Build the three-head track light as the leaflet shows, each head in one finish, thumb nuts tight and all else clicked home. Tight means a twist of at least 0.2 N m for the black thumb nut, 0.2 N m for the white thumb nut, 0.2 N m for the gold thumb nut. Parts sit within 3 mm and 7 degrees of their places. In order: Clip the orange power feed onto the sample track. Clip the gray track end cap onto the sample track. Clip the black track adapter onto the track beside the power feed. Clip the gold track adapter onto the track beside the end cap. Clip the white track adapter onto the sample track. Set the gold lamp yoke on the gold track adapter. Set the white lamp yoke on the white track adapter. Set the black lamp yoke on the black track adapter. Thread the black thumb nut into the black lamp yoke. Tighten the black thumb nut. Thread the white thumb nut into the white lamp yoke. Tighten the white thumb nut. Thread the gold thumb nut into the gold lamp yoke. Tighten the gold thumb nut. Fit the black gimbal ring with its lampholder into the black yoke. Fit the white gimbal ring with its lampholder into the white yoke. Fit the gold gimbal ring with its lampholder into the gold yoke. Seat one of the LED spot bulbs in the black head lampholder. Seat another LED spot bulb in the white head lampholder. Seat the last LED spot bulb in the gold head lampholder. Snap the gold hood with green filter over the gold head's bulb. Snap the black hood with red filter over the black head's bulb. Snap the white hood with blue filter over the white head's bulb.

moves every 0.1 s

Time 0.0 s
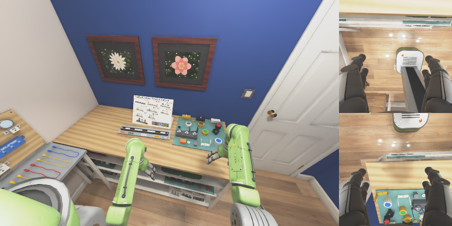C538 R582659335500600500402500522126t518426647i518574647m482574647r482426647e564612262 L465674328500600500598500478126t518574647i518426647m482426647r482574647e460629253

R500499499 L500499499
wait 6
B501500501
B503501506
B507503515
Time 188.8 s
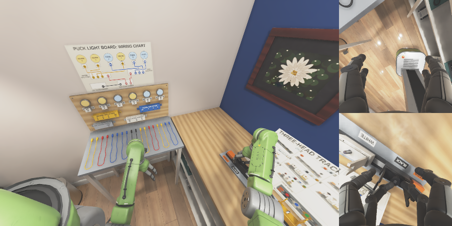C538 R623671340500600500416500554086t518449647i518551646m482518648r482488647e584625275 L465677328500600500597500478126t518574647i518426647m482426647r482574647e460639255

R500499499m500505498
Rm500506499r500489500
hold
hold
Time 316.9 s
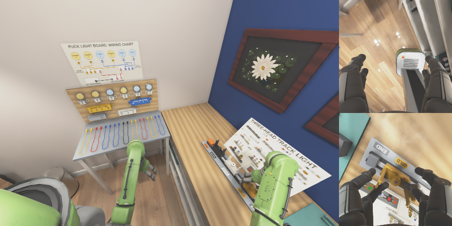C538 R618672307500600499416500555086t518449647i518551646m482524647r482476647e572631249 L466678329500600500597500478126t518574647i518426647m482426647r482574647e460641256

R502501498501481500500
R505503497501461500500
R507503497500452500500
R507503498500451500500
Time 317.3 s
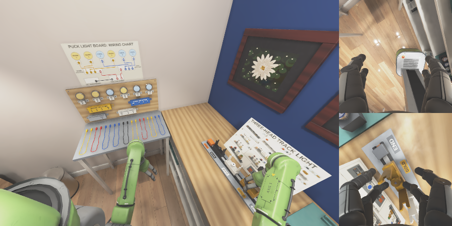C538 R620673306500600500400500504086t518449647i518551646m482524647r482476647e572630249 L466678329500600500597500478126t518574647i518426647m482426647r482574647e460641256

R507503500500451500500
R507503501500452500500
R506503502500452499500
R505503503501451499500
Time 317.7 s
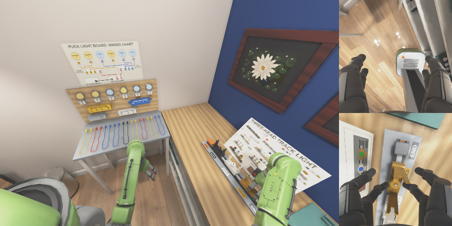C538 R623675307500600499421500438086t518449647i518551646m482524647r482476647e574627250 L466678329500600500597500478126t518574647i518426647m482426647r482574647e460641256

R504502504501451500500
R504501505500455500500
R502500503500471499500
hold
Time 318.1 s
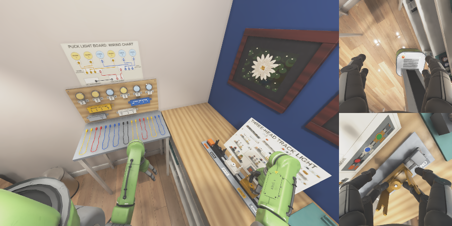C538 R624676309500600500463500407086t518449647i518551646m482524647r482476647e575624251 L465678329500600500597500478126t518574647i518426647m482426647r482574647e460641256

hold
hold
Rm500488499r500512499
Rm500482494r500518494
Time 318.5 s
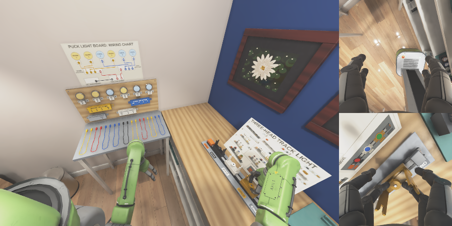C538 R624676309501600500463500407086t518449647i518551646m482519646r482480647e575624251 L466678329500600500597500478126t518574647i518426647m482426647r482574647e460641256

Rm500482493r500518493
Rm500482493r500518493
Rm500482493r500518493
hold
hold
Rm500483493
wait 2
R499499497500515500500
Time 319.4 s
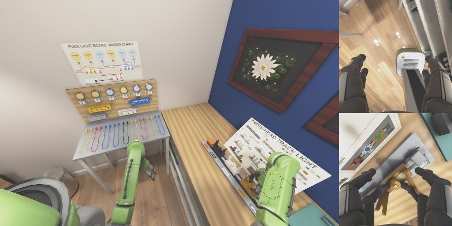C538 R624676309501600500463500407086t518449647i518551646m482518646r482481646e575625251 L466678329500600500597500478126t518574647i518426647m482426647r482574647e460641256

R498499495501531500500
R496499494501538500500
R495499495500538501500
R495499496500538501500
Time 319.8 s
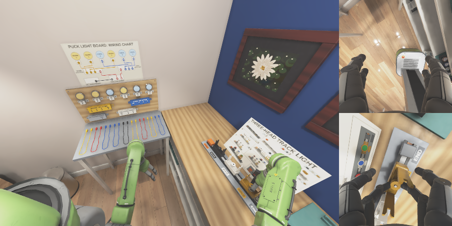C538 R623676307500600500424500436086t518449647i518551646m482518646r482482646e574627249 L465678329500600500597500478126t518574647i518426647m482426647r482574647e460641256

R495499496500538500500
R494499497500538500500
R494499498500539500500
R493499500500539500500
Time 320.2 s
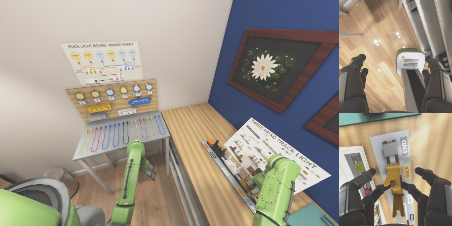C538 R621676306500600500401500486086t518449647i518551646m482518646r482482646e572630249 L466678329500600500597500478126t518574647i518426647m482426647r482574647e460641256

R494499501500538500500
R494499501500538501500
R494499500500536501500
R496500498500523500500
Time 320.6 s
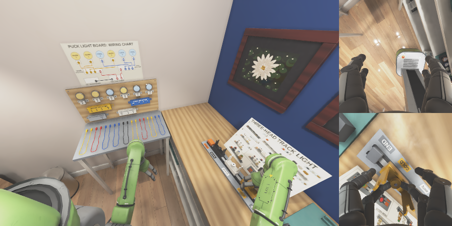C538 R619676306500600500408500539086t518449647i518551646m482518645r482482646e572633248 L465678328500600500597500478126t518574647i518426647m482426647r482574647e460641255

R497499497500509500500
R499499498
hold
Rm500505500r500495500
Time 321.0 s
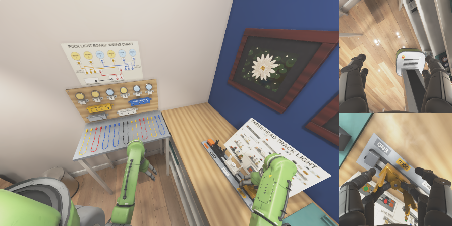C538 R618676307500600500411500546086t518449647i518551646m482518645r482482646e572633248 L466678328500600500597500478126t518574647i518426647m482426647r482574647e460641256

Rm500511499r500489499
hold
Rm500508500r500491500
Rm500500501r500499501
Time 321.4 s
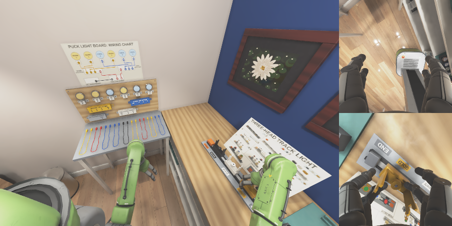C538 R618676307500600500411500546086t518449647i518551646m482528645r482472645e572633248 L466678329500600500597500478126t518574647i518426647m482426647r482574647e460641256

Rm500497501r500503501
Rm500496501r500504501
hold
hold
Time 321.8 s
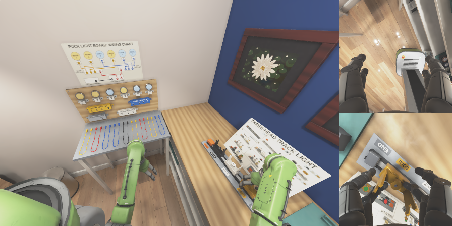C538 R618676307500600500411500546086t518449647i518551646m482525646r482475646e572633248 L466678329500600500597500478126t518574647i518426647m482426647r482574647e460641256

hold
R502499498500482500500
R504500497500464500500
R506500498500456500500
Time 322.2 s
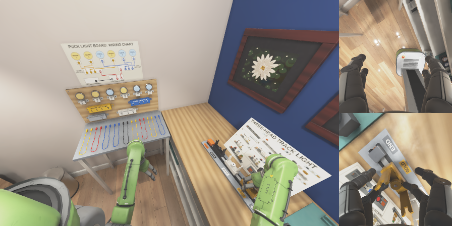C538 R619676306500600500401500514086t518449647i518551646m482525646r482475646e572632248 L466678329500600500597500478126t518574647i518426647m482426647r482574647e460641256

R506499499500456500500
R506499500500456500500
R505499501500458500500
R504499500501473499500
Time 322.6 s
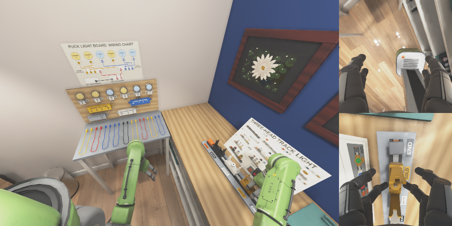C538 R622676307500600499411500455086t518449647i518551646m482525646r482475646e573629249 L466678329500600500597500478126t518574647i518426647m482426647r482574647e460641256

Re500492499
R499500499500499500500
hold
hold
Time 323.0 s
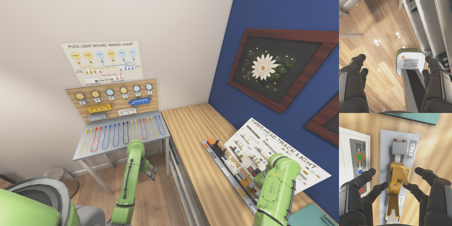C538 R622676307500600500412500452086t518449647i518551646m482525646r482475646e573628249 L466678329500600500597500478126t518574647i518426647m482426647r482574647e460641256

Rm500490500r500509500
R500499499m500482494r500517495
Rm500482494r500518494
Rm500482493r500518493
Rm500483493
Rr500517493
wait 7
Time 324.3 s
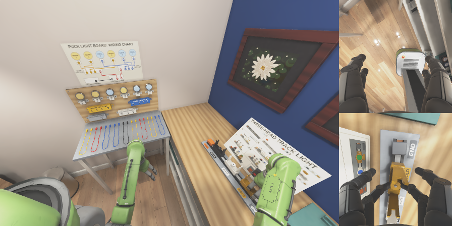C538 R622676307500600500412500452086t518449647i518551646m482518645r482482645e573628249 L466678329500600500597500478126t518574647i518426647m482426647r482574647e460641256

R498498498500514500500
R496498497500527500500
R494498498500533500500
R494498498501534500500
